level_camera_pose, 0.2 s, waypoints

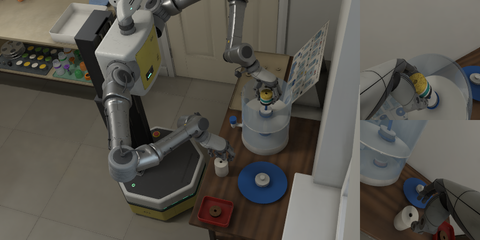R -23 1495 1032, 2 100 -1, 95 -3 -32, 58, tips 13 14 134, 25 87 136, 6 87 136, -11 43 71. L 188 1361 1211, -3 99 -16, -95 3 32, 42, tips 14 -21 134, 26 -79 135, 7 -79 135, -11 -47 60. Base. Camera 2382, -10 76 64, 99 13 0
R494874508502600499595497468058t500500500i500500500m500500500r500500500 L547840553497599484405503532042t500500500i500500500m500500500r500500500 B500500500

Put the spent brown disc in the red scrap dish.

L547842553497599484405502532027t499487498i499506499m500505498r500501500
